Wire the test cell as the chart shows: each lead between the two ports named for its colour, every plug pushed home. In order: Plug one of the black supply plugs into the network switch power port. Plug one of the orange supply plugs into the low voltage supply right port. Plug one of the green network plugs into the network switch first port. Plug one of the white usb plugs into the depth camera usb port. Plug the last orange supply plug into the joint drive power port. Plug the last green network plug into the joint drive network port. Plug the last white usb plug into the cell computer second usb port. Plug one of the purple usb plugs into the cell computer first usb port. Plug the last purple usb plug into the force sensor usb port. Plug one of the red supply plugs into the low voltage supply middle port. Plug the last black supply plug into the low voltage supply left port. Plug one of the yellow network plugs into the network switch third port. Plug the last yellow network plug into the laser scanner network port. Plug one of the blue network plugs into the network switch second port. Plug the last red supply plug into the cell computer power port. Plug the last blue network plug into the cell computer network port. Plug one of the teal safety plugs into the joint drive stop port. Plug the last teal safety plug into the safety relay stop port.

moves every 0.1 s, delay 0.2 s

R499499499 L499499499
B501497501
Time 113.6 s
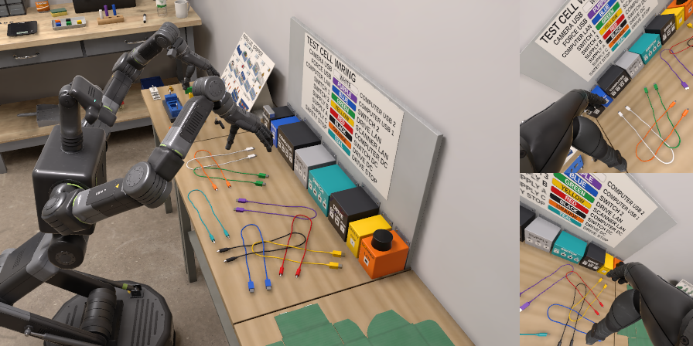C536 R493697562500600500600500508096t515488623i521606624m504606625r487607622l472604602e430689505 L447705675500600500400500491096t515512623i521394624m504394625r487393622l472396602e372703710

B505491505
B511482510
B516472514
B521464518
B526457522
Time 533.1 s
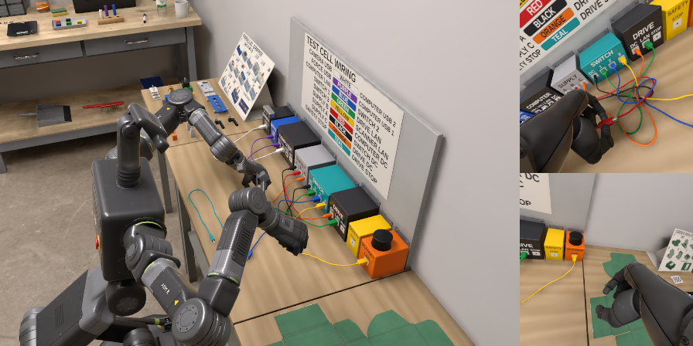C536 R523730492505596526598500482011t515528624i515566626m507543574r490540566l479540559e471713415 L500769597504599491409500459000t516462605i519443607m506455563r490458556l478458551e431715658

hold
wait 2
L500499505500496500500
L501500510499492500500
L502501517498486500500
L503502523498482501500
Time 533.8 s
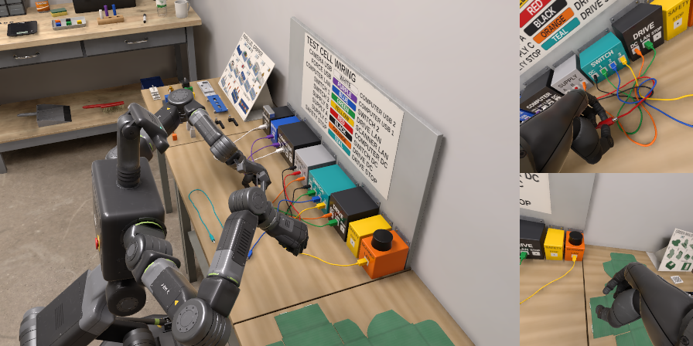C536 R523730492505596526598500482011t515528624i515566626m507543574r490540566l479540559e471713415 L500769598504600491410500456000t516462605i519443607m506455563r490458556l478458551e431715658

L503502526498480501500
L503502526498480500500
L503502526498479500500
L504502526498479500500e500500500
L504502525497479500500e500499500
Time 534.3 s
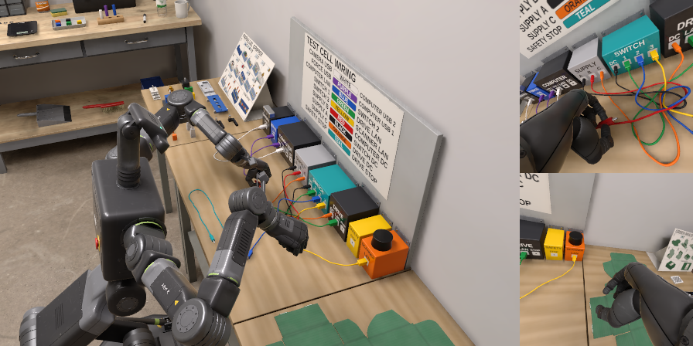C536 R523730492505596526598500482011t515528624i515566626m507543574r490540566l479540559e471713415 L502771609507599489427497431000t516462605i519443607m506455563r490458556l478458551e430717659

L504502525497479500500
L503503525498479500500
L503502526498479499500
L503502526498479499500
L503502526498479499500
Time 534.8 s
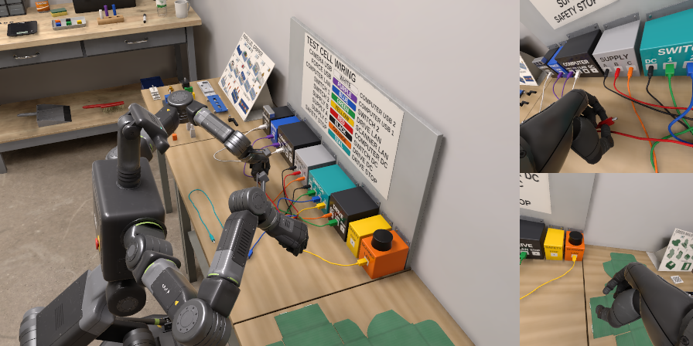C536 R523730492505596526598500482011t515528624i515566626m507543574r490540566l479540559e471713415 L504772621511599487457493410000t516462605i519443607m506455563r490458556l478458551e430718659

L504502525498479499500
L504503525498479499500e502501499
L504503525498479498500e503500498
L503502525499479498500
L503502525499479498500
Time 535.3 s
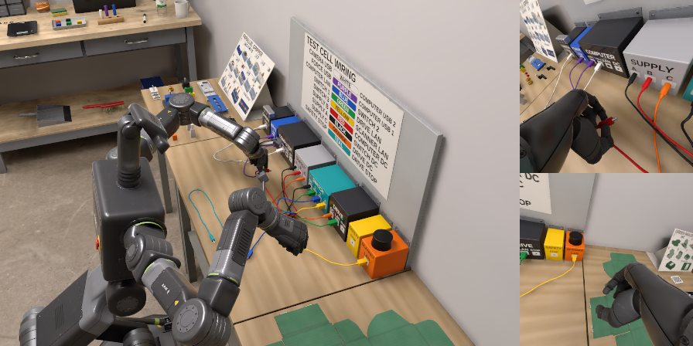C536 R523730492505596526598500482011t515528624i515566626m507543574r490540566l479540559e471713415 L507774634517598488491489401000t516462605i519443607m506455563r490458556l478458551e431719658

L503502525499479498500
L503502525498479498500
L504502525498480498500
L505502524499480498500
L507503523499482498500
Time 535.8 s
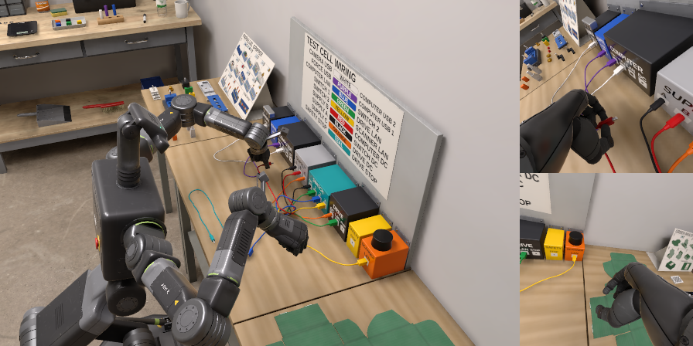C536 R523730492505596526598500482011t515528624i515566626m507543574r490540566l479540559e471713415 L509776646523597493526486404000t516462605i519443607m506455563r490458556l478458551e433722657

L512506519500487498500t505481488r500499500
L518508515500493499500e517503489
L523510511e520503486
L524510510e518504486
L520509508
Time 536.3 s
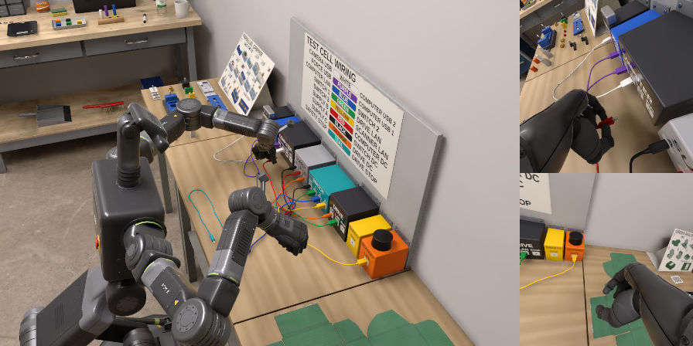C536 R523730492505596526598500482011t515528624i515566626m507543574r490540566l479540559e471713415 L516779656527596497547484413000t517463605i519443607m506455563r490457556l478458551e440724653

L514506506
L507502503
hold
hold
hold
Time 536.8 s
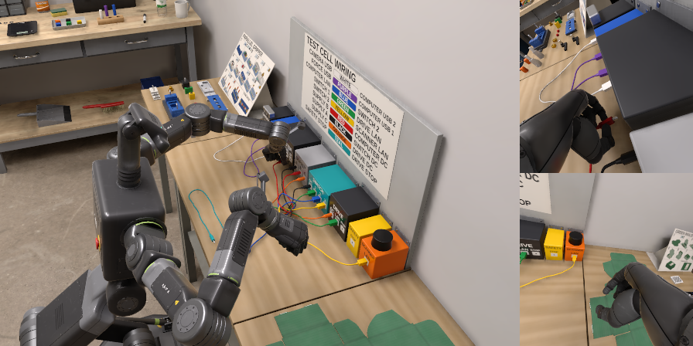C536 R523730492505596526598500482011t515528624i515566626m507543574r490540566l479540559e471713415 L524783659527596497547485413000t517463605i519443607m506455563r490457556l478458551e445726649

L499499501
hold
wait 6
L501499501499502501500
L503500502499504503500
L505501503498506505500
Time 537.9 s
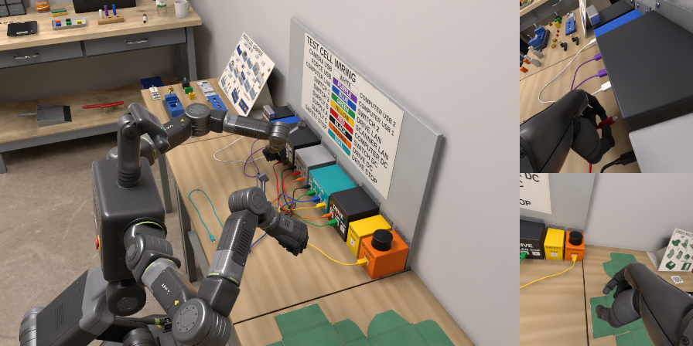C536 R523730492505596526598500482011t515528624i515566626m507543574r490540566l479540559e471713415 L524783659527596497547485413000t518463605i519443607m506455563r490457556l478458551e445726649

L507501503498508506500
L507500503499506505500
L506499503
L503499502500501501500
L502499502
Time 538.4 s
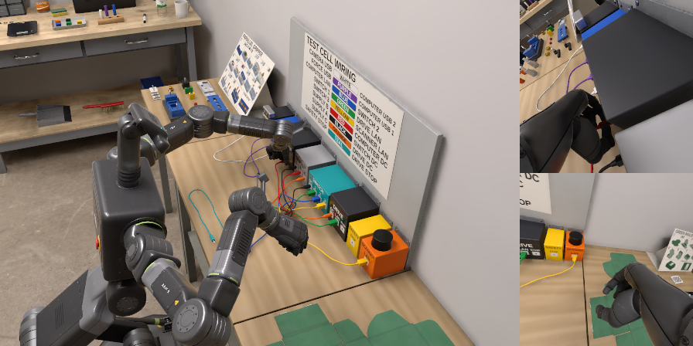C536 R523730492505596526598500482011t515528624i515566626m507543574r490540566l479540559e471713415 L527783660518598493539486409000t518463605i519443607m506455563r490457556l478458551e449726645

hold
L501499501
hold
hold
L502499501500499500500
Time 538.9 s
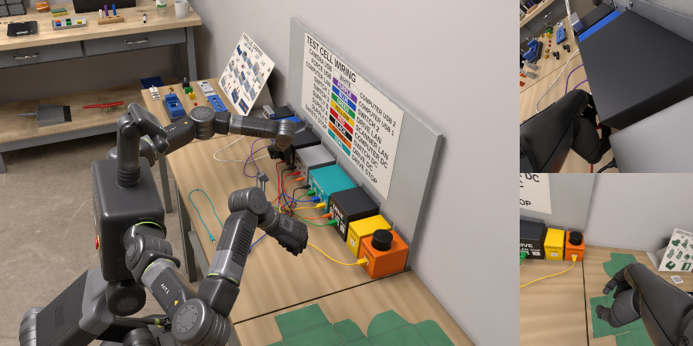C536 R523730492505596526598500482011t515528624i515566626m507543574r490540566l479540559e471713415 L527783660518598492539486409000t517462605i519443607m506455563r490457556l478458551e450726645

L503499501500498500500
L506498502500497499500
L507498502500496499500
L508498502
L508499502
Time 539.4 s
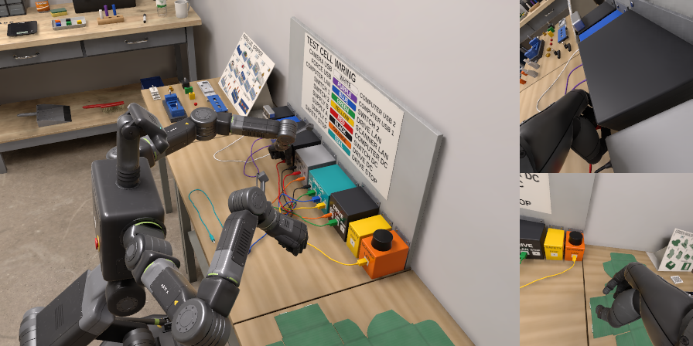C536 R523730492505596526598500482011t515528624i515566626m507543574r490540566l479540559e471713415 L528783661518598493542486411000t516462604i519443607m506455563r490457556l478458551e452727643

L508499503
L505499503
hold
hold
hold
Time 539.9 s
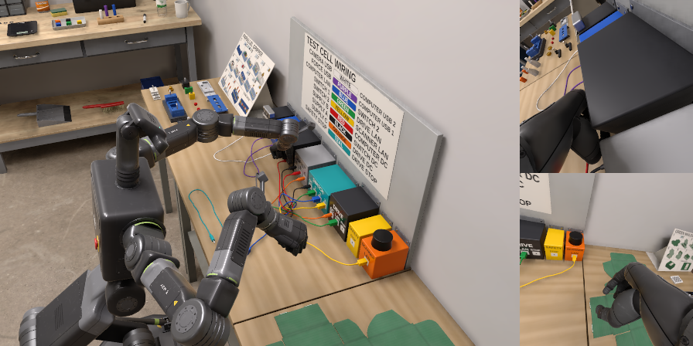C536 R523730492505596526598500482011t515528624i515566626m507543574r490540566l479540559e471713415 L529783661518598493543486411000t515462604i518442607m506455563r490457556l478458551e453727641

L503499502
L501499501
L498499500
L497499499
L497499499
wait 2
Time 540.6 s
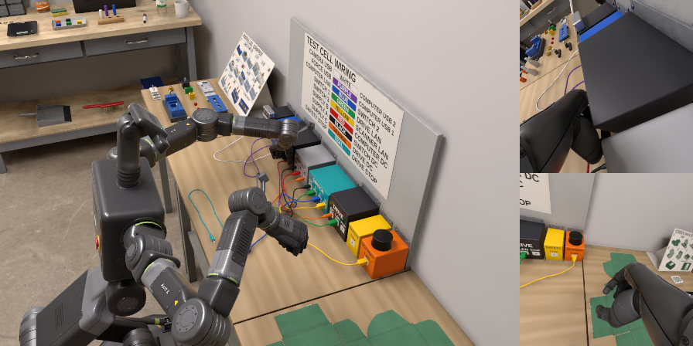C536 R523730492505596526598500482011t515528624i515566626m507543574r490540566l479540559e471713415 L529783661519598493543486411000t517462604i519443607m506455563r490457556l478458551e452727643

L498499500
hold
L499499501
L500499501
L502499502
L502499502t503486492i503517489
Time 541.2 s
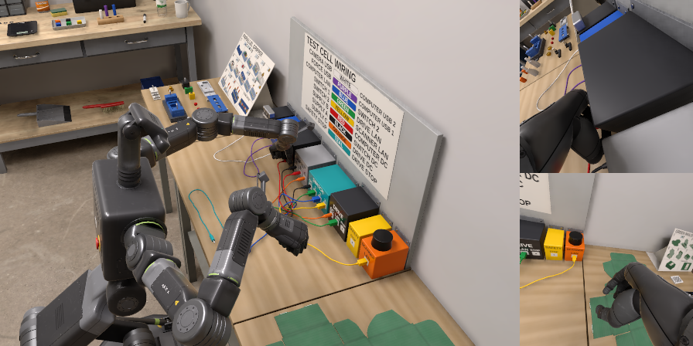C536 R523730492505596526598500482011t515528624i515566626m507543574r490540566l479540559e471713415 L529783661518598493543486411000t517462604i519443607m506455563r490457556l478458551e452727642

L502499502t501495498i501506497
Lt501501500i499500500
Lt501501500i500499500
Lt501502501i500499500
Lt501502501i500498499
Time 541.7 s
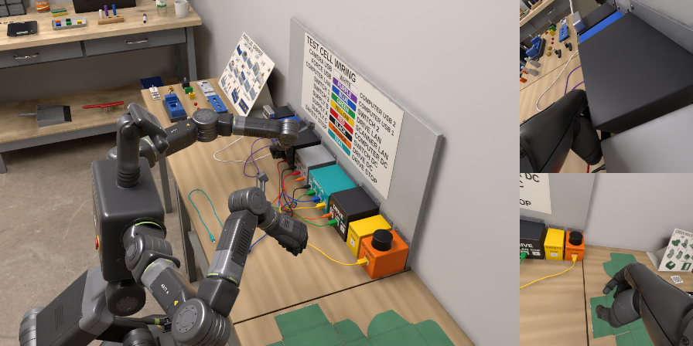C536 R523730492505596526598500482011t515528624i515566626m507543574r490540566l479540559e471713415 L529783661518598493543486411001t516464605i518441608m506455563r490457556l478458551e453727641

Lt501505502i500495499m500500502r500501501l500501501
Lt501506502i499495499m500501506r500500503
Lt501506501r500501504l500501504
Lt500502500i499499501m500500506r500503504
L499498500m500500506r500502506l501501506
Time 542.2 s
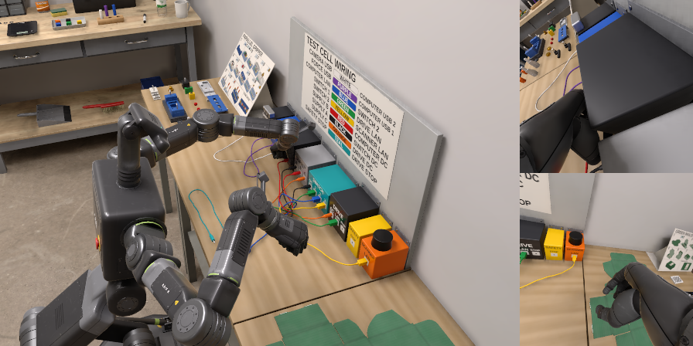C536 R523730492505596526598500482011t515528624i515566626m507543574r490540566l479540559e471713415 L530783661518598493543486411010t517471607i518435607m506456568r490458559l478460552e453727641

L497496500l501500503
L495493499i500501500l500500503
L492488498r500500502l500500502
L488484496501500500500t500499500
L480483493503500500500e486487514
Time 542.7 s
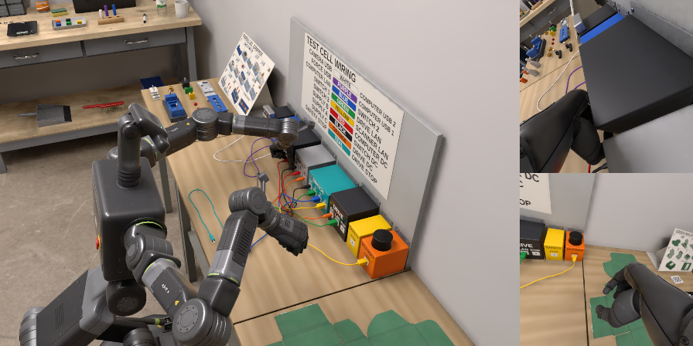C536 R523730492505596526598500482011t515528624i515566626m507543574r490540566l479540559e471713415 L529781661519598493543486411010t517471607i517436608m507456574r490460565l478460558e451726643

L472484489504500499500e480486519
L465485487505500500500l501501501
L463485486506499500500
L462486486507499500500e479489515
L464486486507500500500e481482511
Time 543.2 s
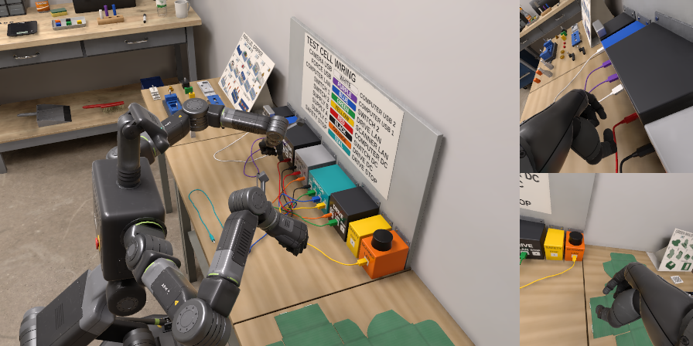C536 R523730492505596526598500482011t515528624i515566626m507543574r490540566l479540559e471713415 L515773656519598501543492410009t517470607i518436608m507456574r490460566l479461560e441720652

L470489489505500501500e485478506
L479492493503500501500e490480502
L488496497
L495498499
hold
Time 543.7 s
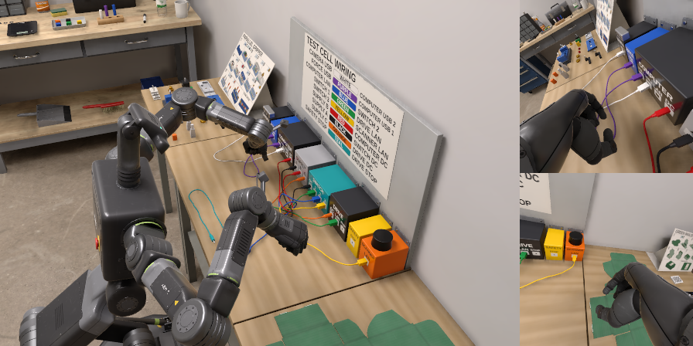C536 R523730492505596526598500482011t515528624i515566626m507543574r490540566l479540559e471713415 L503769651519598509543500410009t517470607i518436608m507456574r490460566l479461560e434712655

hold
hold
Lt501501501i500499502
Lt501507509i498491511
Lt501522517i497475517
Lt500531516i498467513
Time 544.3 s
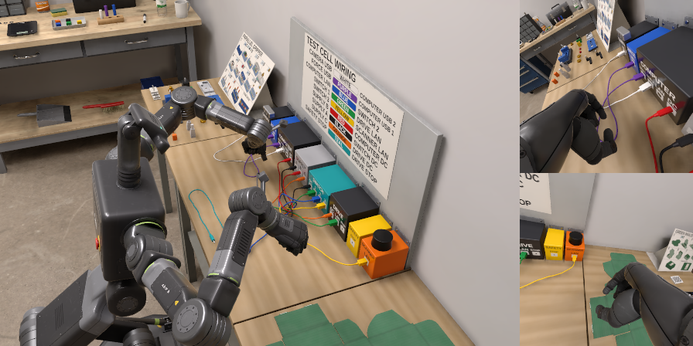C536 R523730492505596526598500482011t515528624i515566626m507543574r490540566l479540559e471713415 L503769651519598509543500410012t518472609i517433612m507456574r490460566l479461560e434712655

Lt498532507i500473504
Lt498521500i501484498
Lt497511498
Lt498505499i500496499
hold
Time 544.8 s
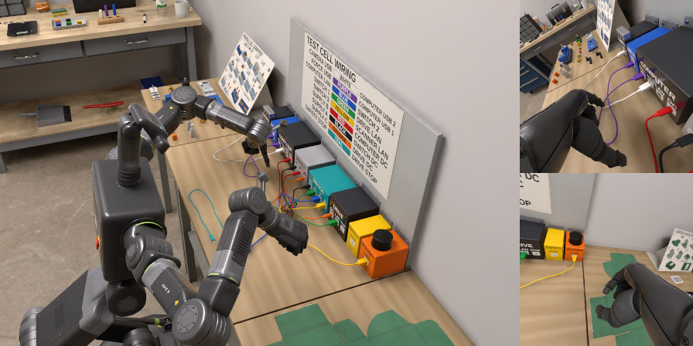C536 R523730492505596526598500482011t515528624i515566626m507543574r490540566l479540559e471713415 L503769651519598509543500410069t516510623i515396624m506456574r490460566l479461560e434712655

Lt500501500
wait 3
L499499495500503499500t500490502i500511502
L498500489501508499500t500484502i500517502
L497500482501514499500t500485501i500516501
L496500477501518498500t500490500i500512500
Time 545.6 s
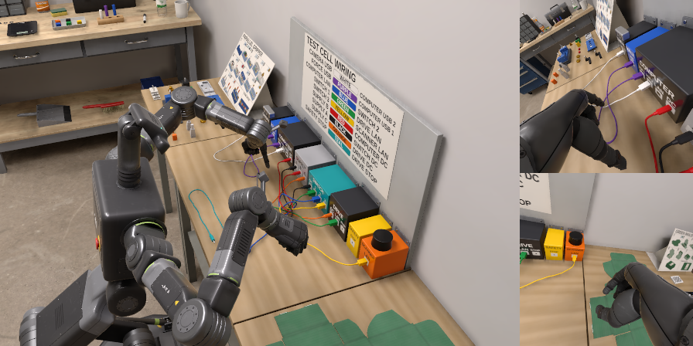C536 R523730492505596526598500482011t515528624i515566626m507543574r490540566l479540559e471713415 L503769649520598508539500408058t515504625i515404625m506456574r490460566l479461560e434712655

L496500473500521498500t500492499i500511500
L497500472500521498500t500489500i500512500e492496504
L497500473500521498500t500489500i500512500e493496503
L497500473500521498500t500489500i500512500e494498503
L496500473500521498500t500491500i500505500e494499503
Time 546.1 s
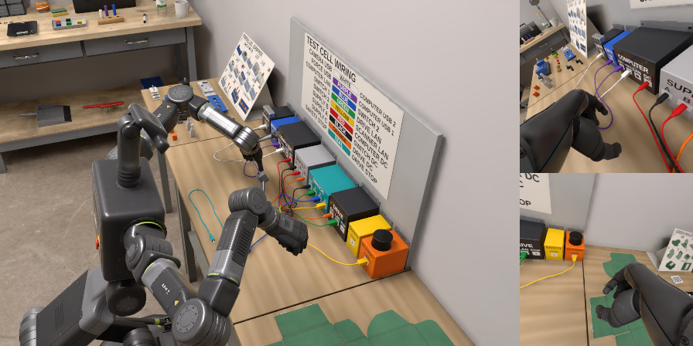C536 R523730492505596526598500482011t515528624i515566626m507543574r490540566l479540559e471713415 L502769636525597502507500400031t515486625i515424625m506456574r490460566l479461560e430711657

L496500473500521498500t500491500i500506500
L497500473499521498500t500498499i500506499
L497501473499522498500t501486496i502520495m500500498r500500498l500499498
L497501473499522498500t500497500i500501500m500500501r500500501l500499500
L496500473499521498500t501489498i501507498m500500499r500500499l500500499
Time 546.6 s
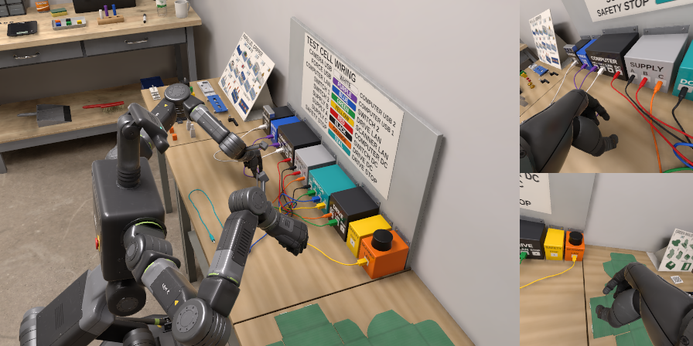C536 R523730492505596526598500482011t515528624i515566626m507543574r490540566l479540559e471713415 L501770622527596492471500404013t515475624i516438624m507456573r490460566l479461559e428711659

L496500473499521498500t500503502i499490503m500500501r500500501l500500501e495499502
L497500473498521498500t499503501i499494501
L497500472498522498500
L497501473498521498500
L498500473498521498500t500501500
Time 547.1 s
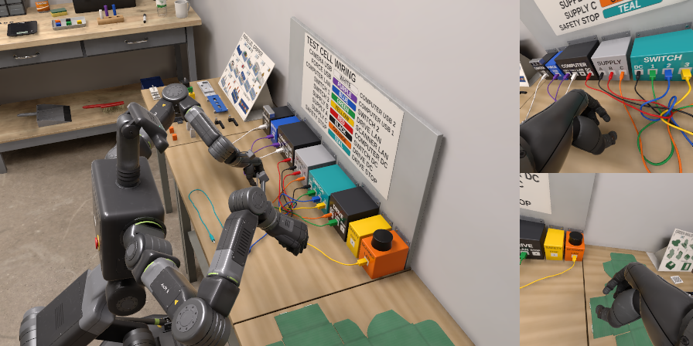C536 R523730492505596526598500482011t515528624i515566626m507543574r490540566l479540559e471713415 L500770608525595481438500421012t515472624i515434625m507456574r490460566l478461560e425712660

L498500473498521499500
L497500473498522499500
L497500474498521499500e498501502
L498500473498521498500e500500501
L498500473498521499500
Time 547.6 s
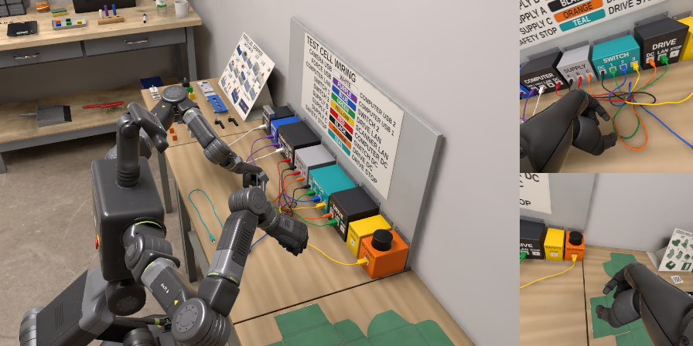C536 R523730492505596526598500482011t515528624i515566626m507543574r490540566l479540559e471713415 L499771595518594470414500448013t515473624i515434625m507456574r490460566l478461560e425714661

L498500472498521499500
L498499473497521499500
L498500473497521499500
L498500473497521500500
L498501472498521500500e511497494
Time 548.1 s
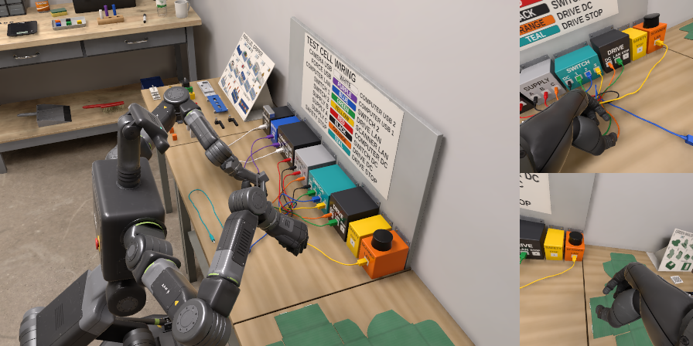C536 R523730492505596526598500482011t515528624i515566626m507543574r490540566l479540559e471713415 L498771581507592463402500482013t515473624i515434625m507456574r490460566l478461560e427715660

L498500473498521500500
L498500472498521500500
L498500473497521500500
L499500472497521500500
L499500472497521500500
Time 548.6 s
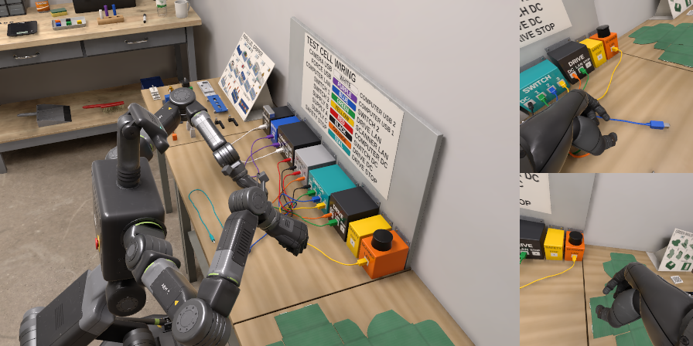C536 R523730492505596526598500482011t515528624i515566626m507543574r490540566l479540559e471713415 L497772566492591460402500518013t515473624i515434625m507456574r490460566l478461560e434714656

L498500472498521500500
L498500473498521501500
L498499479499517501500
L498500485499512500500
L498499492499506500500e507503494
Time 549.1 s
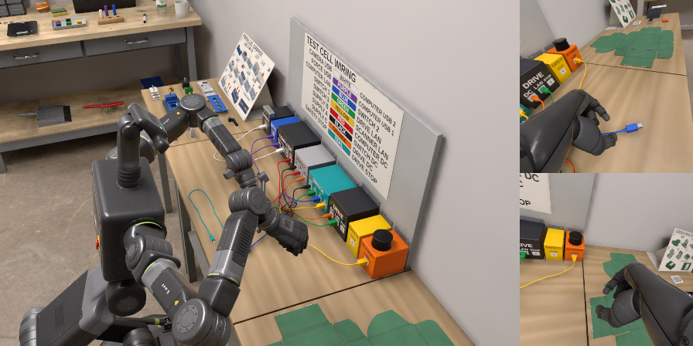C536 R523730492505596526598500482011t515528624i515566626m507543574r490540566l479540559e471713415 L497772553477590462414499550013t515473624i515434625m507456574r490460566l478461560e444718649

hold
hold
L499499501500500499500
hold
hold
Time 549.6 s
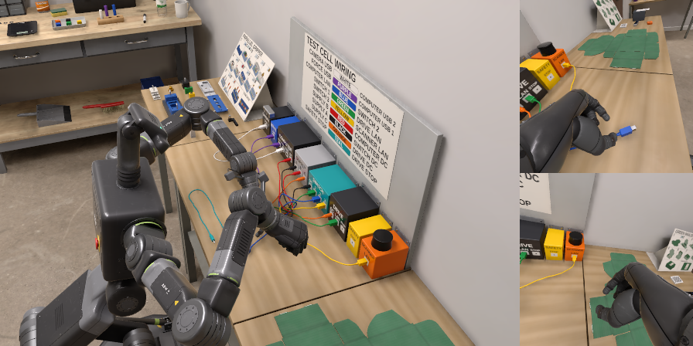C536 R523730492505596526598500482011t515528624i515566626m507543574r490540566l479540559e471713415 L496772551475589462416500555013t515473624i515434625m507456574r490460566l478461560e445719648

R498503509499502500500t500499500i500501500 L497496508500497500500
R497509520499504500500 L494492516500493500500
R496517536498507500500 L489486529501487499500
R495522546497509501500 L486482537502483499500
R495526552497510501500e535464546 L484479542503481499500e458478524
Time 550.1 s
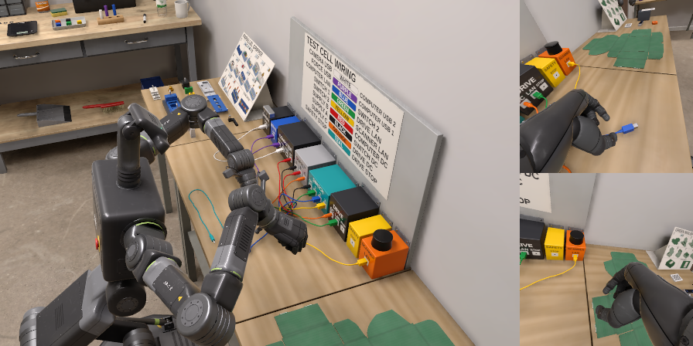C536 R523734499506597525597500477012t515527624i515566626m507543574r490540566l479540559e475708419 L495770556479590461412500547013t515473624i515434625m507456574r490460566l478461560e440716652

R494527551497510501500e534466553 L484479543503481499500e456482521
R487527545498509500500 L484479542503481499500e455487519
R477529537498509500500 L485480541503481499500e456493517
R466530528498508501500 L485479541503481500500e457495514
R458531522498508501500 L484479542503481500500e456497512
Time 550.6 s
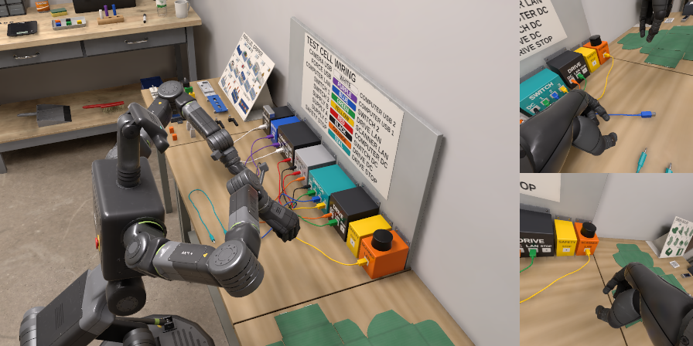C536 R518748522508598518592500462013t515527624i515566626m507543574r490540566l479540559e491694444 L488760577494592460401501516013t515473624i515434625m507456574r490460566l478461560e418708662

R455531519498508501500 L484479542503480500500e458500510
R454532518498508501500 L484479542503480500500e459502508
R455531518499507502500 L485479541503481501500e465502504
R457530517499507502500 L486479541503481501500
R465524514499506501500 L486479541503481501500
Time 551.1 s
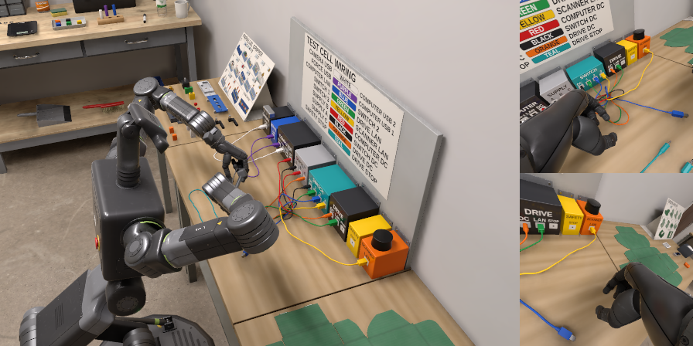C536 R497764532508599514586500450013t515527624i515566626m507543574r490540566l479540559e499689471 L481750598507593465402501482013t515473624i515434625m507456574r490460566l478461560e397709667

R474517510499504501500 L486479540503481501500
R486509504 L485479540503480502500
R495503500500501501500 L486478539504480502500
L486478539503481502500
L486478540503481502500
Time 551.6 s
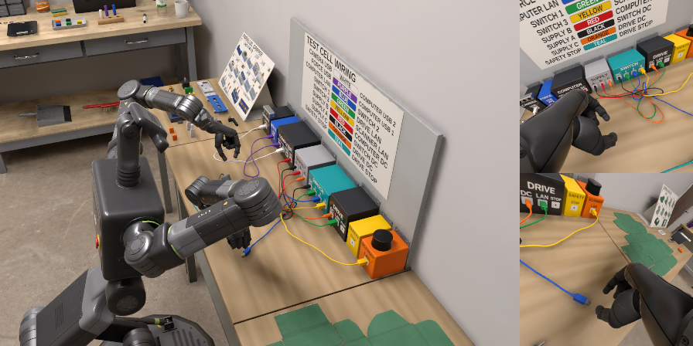C536 R486772536508599512583500444013t515527624i515566626m507543574r490540566l479540559e501691489 L474741619516595472413501451013t515473624i515434625m507456574r490460566l478461560e384712668

L486479541503481503500e486500499
L487480539503481503500
L490483531502485502500
L492488521502489502500
L496493511501494501500
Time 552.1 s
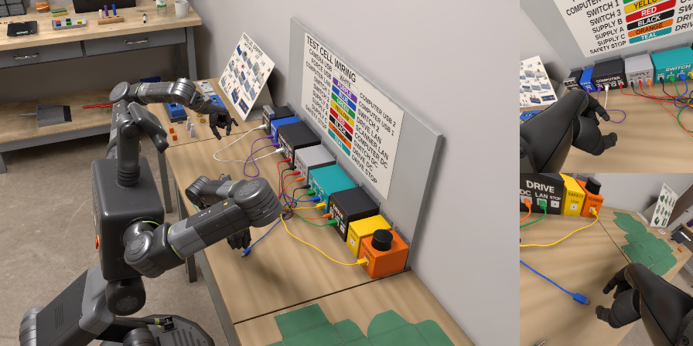C536 R486772536508599512583500444013t515527624i515566626m507543574r490540566l479540559e501691488 L468731639520596481432500427013t515473624i515434625m507456574r490460566l478461560e378713667

hold
hold
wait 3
L500499497
R500499498
L500498497
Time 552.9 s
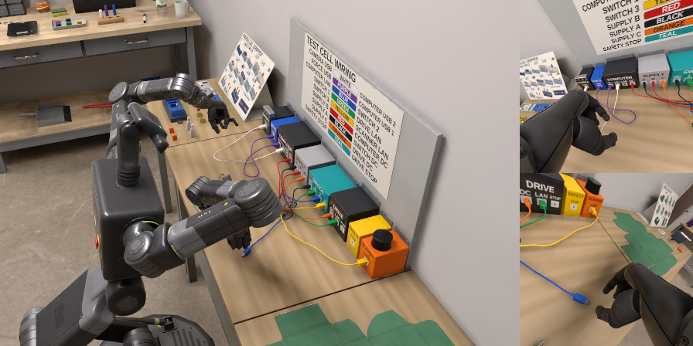C536 R486772536508599512583500444013t515527624i515566626m507543574r490540566l479540559e501691488 L467730642520596483436500423013t515473624i515434625m507456574r490460566l478461560e378713667

hold
hold
hold
R501504502
R503510505500501500500
R506517508500502500500
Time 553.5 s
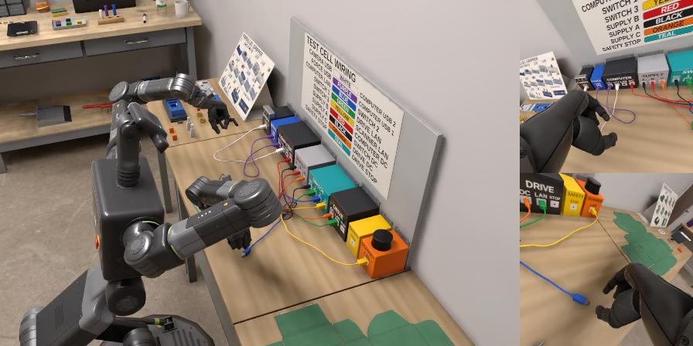C536 R486772536508599512583500444013t515527624i515566626m507543574r490540566l479540559e501691489 L467730641520596483436500423013t515473624i515434625m507456574r490460566l478461560e378713667

R508521511500503500500
R507522510500503500500
R505520507
R502516503
R500513500e501505508
